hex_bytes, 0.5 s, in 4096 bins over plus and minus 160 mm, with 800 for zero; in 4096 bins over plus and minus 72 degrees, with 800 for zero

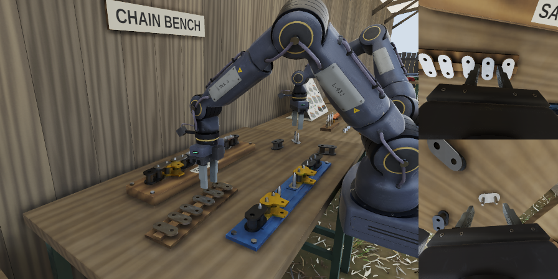R 417 311 1269, 0 100 0, -4 0 100, 66. L -9 343 730, 1 100 0, 57 -1 82, 39. Base. Camera 397, -1 28 96, 100 2 0

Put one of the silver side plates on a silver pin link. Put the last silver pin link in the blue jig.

7F08218408007F981166B8027FB8448067FB7E1A58800800800
